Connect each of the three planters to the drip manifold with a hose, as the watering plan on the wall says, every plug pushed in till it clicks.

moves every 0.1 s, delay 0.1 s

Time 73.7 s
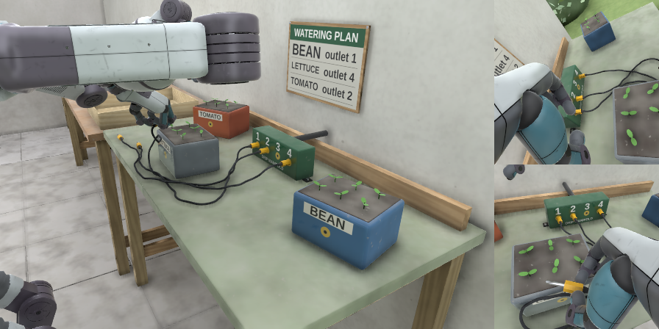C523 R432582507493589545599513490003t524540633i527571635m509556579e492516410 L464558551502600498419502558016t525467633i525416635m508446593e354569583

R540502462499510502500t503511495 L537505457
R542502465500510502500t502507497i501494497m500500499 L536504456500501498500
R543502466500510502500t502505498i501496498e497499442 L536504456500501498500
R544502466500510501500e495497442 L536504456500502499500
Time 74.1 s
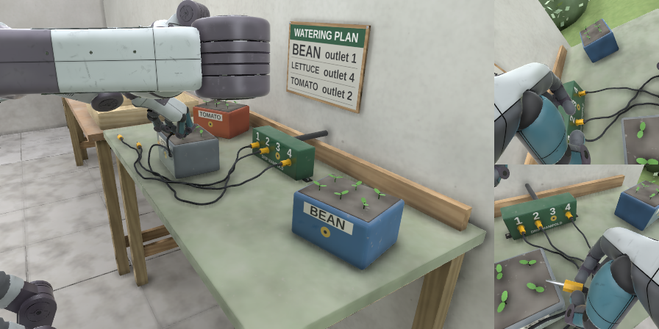C523 R450583490497589546596516475004t525539633i527571635m509556579e494517384 L480560532503600498420504560016t525467633i525416635m508446593e371570575

R544501466500510501500t501506498i501495498e492498445 L537504456500502499500
R542503465500510502500t501505498e489500448 L537506457
R541503464501511501500m500500501e487502449 L537504457499501499500
R540503462501510501500e484501448 L536503457499502498500
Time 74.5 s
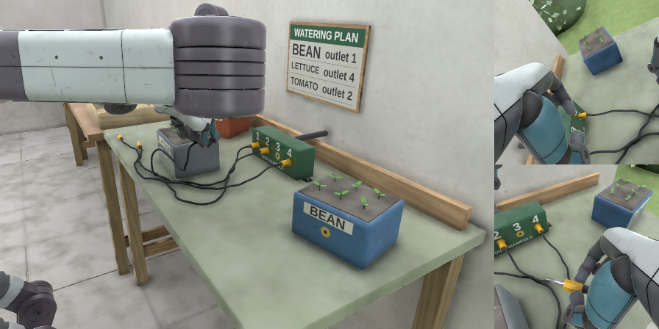C523 R469584476501589546590519461004t526539633i527572636m509556578e490517359 L497562513503600497421504562016t525467633i525416635m508446593e388570564

R537505460500510501500e483508448 L536505456
R534505458501510501500 L536504456500501499500
R531506455501510501500 L537504456500501499500
R530506454501510501500 L537503457500502498500
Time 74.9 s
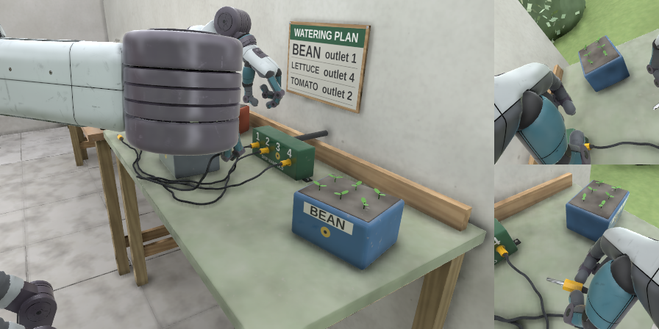C523 R485586459506588547583522449004t526539632i527572636m509556579e482519337 L512564494503600496423505563016t525467633i525416635m508446593e403568551

R528507453501510501500 L536505457
R526508453501509501500e471500457 L536505457
R525508453501508501500 L537504457500501499500
R526507452500508501500t500506498i501494497 L537504456e525478468
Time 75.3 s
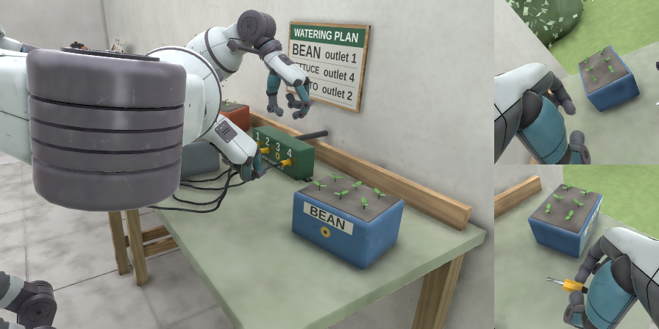C523 R498589438510588547574524438004t526539632i527572636m509556579e471521317 L529566475504600496424505565016t525467633i525416635m508446593e417563536

R526508451500507501500t500505498 L537506456500501498500e524468477
R527507453501506500500 L537504457e523459478
R526507453501505500500 L536503458e522456473
R526508453500504500500t500506498 L536504458499501499500e521456464
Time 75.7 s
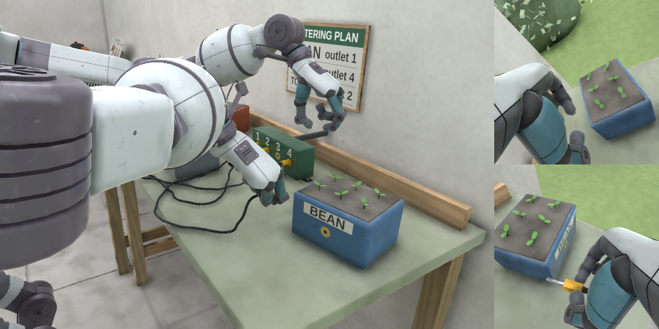C523 R510592418514587547567526431004t526539632i527572636m509556579e457521301 L545568455504600497425505566016t525467633i525416635m508446593e428549523

R525514456500504500500t500507498i501492496 L535511460e519462457
R525520463500503500500t501508497i502491495 L532519465499500498500e515472457
R522527476500502500500t501510496i502490494 L521533479e508488472
R518531489500502499500t501511496i502489494 L510542493e502500490
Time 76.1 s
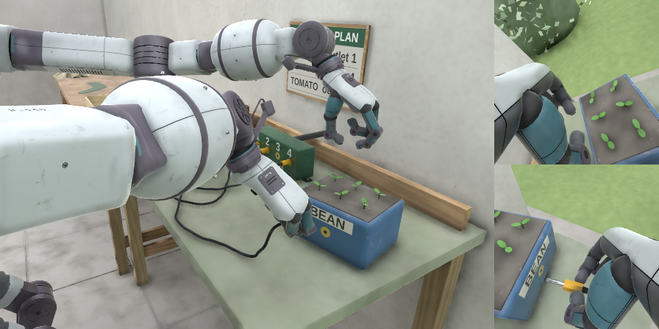C523 R521598399515587546563527428004t525539632i527572636m509556579e446522292 L559573437504600496426505567016t525467633i525416635m508446593e437532503

R512529499t502512495i502488493 L504541501e499506500
R506522504 L501535503e499511501
R502511503t502513495i503486493 L500525502
R500504501500500500500t501512496i502488494 L499517500
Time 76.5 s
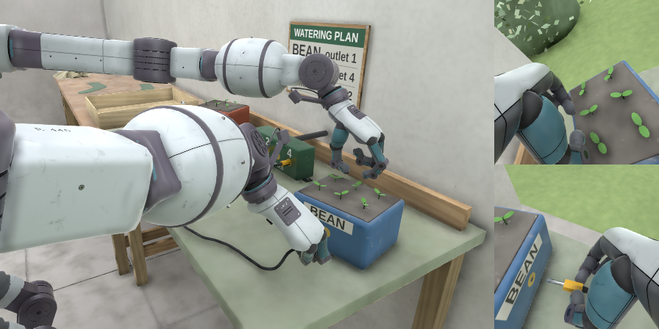C523 R527610397516587546562527427003t526540632i527572635m509556579e449523294 L562590436505600496426506567016t525467633i525416635m508446593e437533500

Rt501507498i501492496m500500499 L499509499
R500500500t501505499i501493497 L500503500
Rt501506498i501493497
Lt500501501
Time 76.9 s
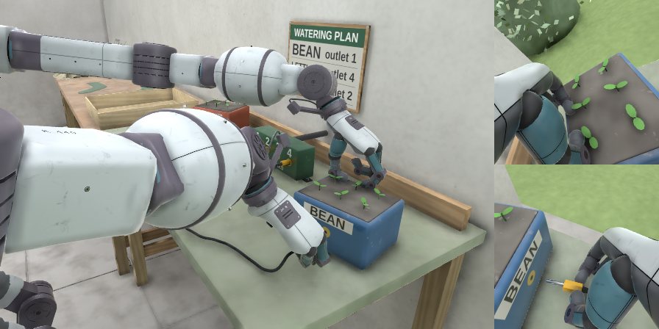C523 R527611397516587546562527427004t526539633i527572636m509556578e449523295 L562594435505600496426507567016t524467633i525416635m508446593e437536499

hold
R503500503 L500504500
R506499507 L499507499
R508500508 L498509499
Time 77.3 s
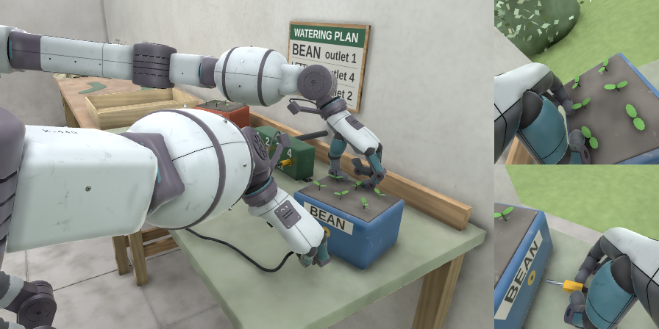C523 R527611397516587546562527427004t526539633i527572636m509556578e450523295 L562594435505600496426507567016t524467633i525416635m508446593e437536499

R507501508 L499511499t501502502
R505501505 L500511499
R505500503 Lt502503503
R506501503 Lt502504504
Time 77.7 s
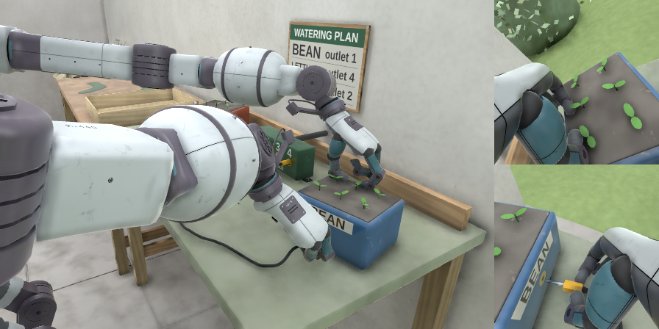C523 R529611401516587546562527427004t526539633i527572636m509556578e453524298 L561594435505600496426507567015t523466631i526416635m508446593e437536499

R507501505 Li500500501
R507501506 Lt503505504
R507501505501499499500 L500511499
R505502502 Lt504505505
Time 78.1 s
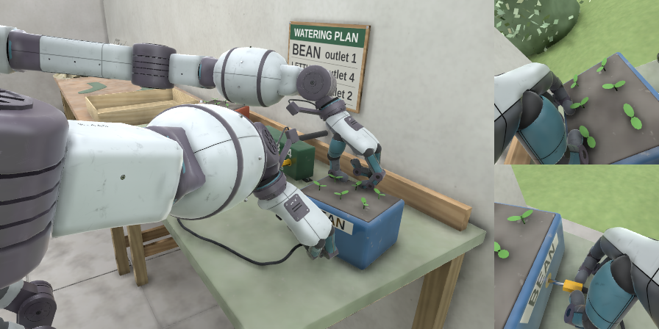C523 R532611403516587546562527427004t526539633i527572636m509556578e455524300 L561594435505600496426507567015t523466632i526416635m508446593e437536499

R503501500t501508497i502491495m500500501 Lt504506505
R502501500t500506498i501493496 Li500499501
hold
Lt505507505
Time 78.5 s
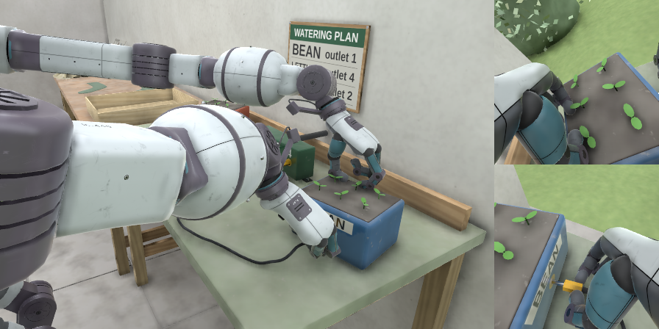C523 R533611403517587547563527427004t526539633i527572636m509556579e455524300 L561594435505600496426506567014t523466632i526416635m508446593e437536499

hold
R502502500 Lt505508505
R503502500 Lt505508505i499499501
hold
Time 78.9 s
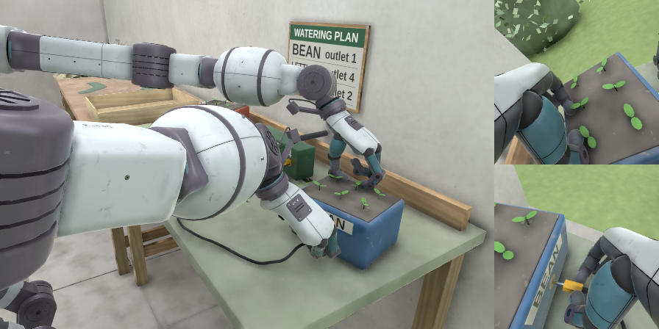C523 R533611403517587547563527427004t525539633i527572636m509556579e455524300 L561594435505600496426506567015t523466632i526416635m508446593e437536499

Lt506508505
Lt506509505
hold
Rt501509497i502491495
R502501501t502513495i503486493
Rt501512496i502488494 L499512499
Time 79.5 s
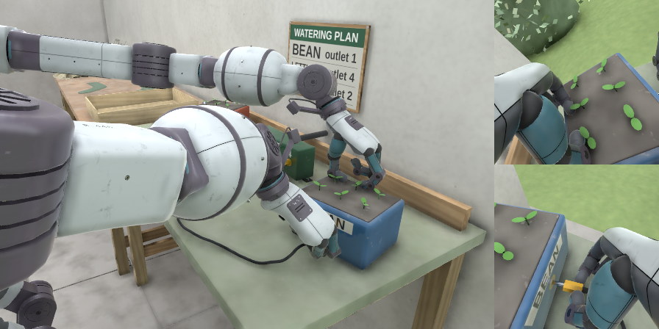C523 R533611403517587547563527427004t525540633i527572636m509556579e455524300 L561594435505600496426506567016t525467633i525416636m508446593e437536499

Ri502487493 L497512497t504508504i500499500
R503501502t502514494i503485491 L496513496
R505501505501499500500t503517492i504483490 L495512495
R506501507501499499500t503519491i503481488 L495512495t501504502i500502499
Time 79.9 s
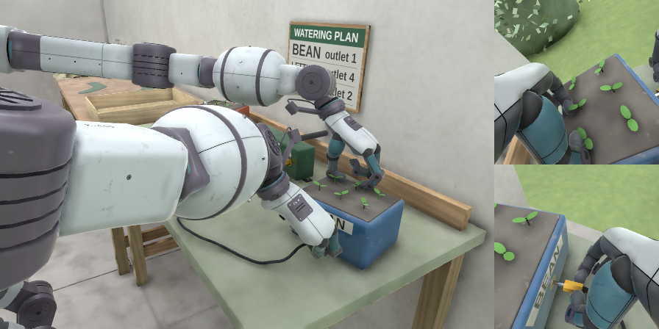C523 R533611403517587547563527427003t525540633i529571636m509556579e456524300 L560594434505600496426506567017t524468633i525415636m508446593e437536500

R507501509t503521490i504479487 Lt501499500i501506498m500500497
R507501509t503523488i505477486 L497512496t502495499i501509497m500501496
R508500510 Lt503492499i502510497m500501496
R510500511 Lt503494500m500500496
